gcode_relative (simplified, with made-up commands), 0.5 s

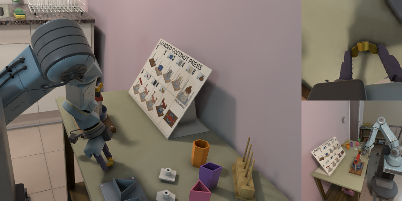R 68 -391 21, -21 -38 -90, -88 48 0, 45. Camera -684 -166 612, 81 -39 -44, -39 -92 8

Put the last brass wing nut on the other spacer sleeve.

G91 G1 X24.7 Y-1.1 Z64.0 A9.0 B-4.4 C-0.9 S38.9
